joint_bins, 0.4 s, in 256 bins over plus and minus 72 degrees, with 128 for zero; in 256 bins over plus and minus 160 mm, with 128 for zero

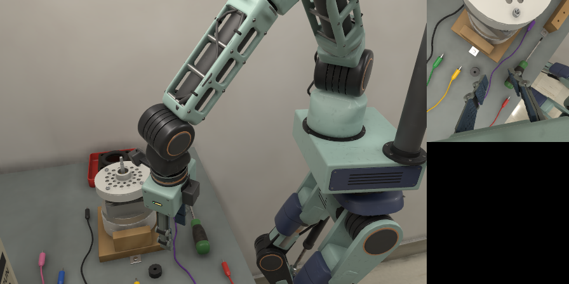R joints -53 38 -21 105 -1 47 62, 424 216 89, 2 -27 -96, -45 -86 23, 52. Torso joints 387. Base. Camera 385 810 642, -6 -86 -51, -100 7 0

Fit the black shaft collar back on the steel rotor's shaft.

158 127 154 123 132 119 64 96 128 128 128 128
